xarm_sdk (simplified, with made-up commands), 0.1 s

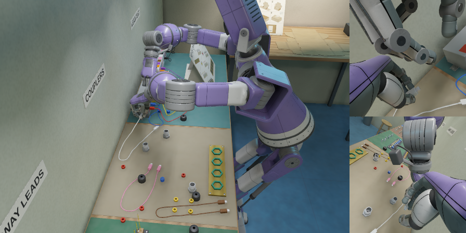R 486 -22 245, 0 1 -100, 7 100 1, 23, tips 15 28 124, 24 66 125, 6 66 126, -10 40 66. L 530 56 155, 3 -1 -100, -96 26 -3, 8, tips 15 -35 125, 23 -59 125, 6 -58 126, -10 -42 56. Base. Camera 265 1120 966, 8 -79 -60, -99 -10 -1
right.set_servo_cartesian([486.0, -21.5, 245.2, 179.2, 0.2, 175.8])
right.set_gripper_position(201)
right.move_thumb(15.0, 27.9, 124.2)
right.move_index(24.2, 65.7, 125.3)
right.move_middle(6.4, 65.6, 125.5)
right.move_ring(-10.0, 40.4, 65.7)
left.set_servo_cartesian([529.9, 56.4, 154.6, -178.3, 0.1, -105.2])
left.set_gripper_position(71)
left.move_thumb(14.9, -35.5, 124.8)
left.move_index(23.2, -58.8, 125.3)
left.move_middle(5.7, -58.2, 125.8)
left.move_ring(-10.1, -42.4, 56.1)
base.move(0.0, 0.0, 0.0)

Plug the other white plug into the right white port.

right.set_servo_cartesian([487.0, -21.4, 202.2, 179.2, 0.2, 193.8])
right.move_thumb(15.1, 27.3, 124.3)
right.move_middle(6.3, 66.3, 125.6)
right.move_ring(-10.0, 40.5, 65.2)
left.set_servo_cartesian([530.5, 69.6, 172.6, -178.4, 0.2, -105.2])
left.set_gripper_position(0)
left.move_thumb(16.3, -52.4, 119.1)
left.move_index(22.0, -51.2, 122.7)
left.move_middle(5.4, -49.7, 121.9)
left.move_ring(-10.0, -41.6, 56.4)
base.move(0.0, -0.1, 0.0)
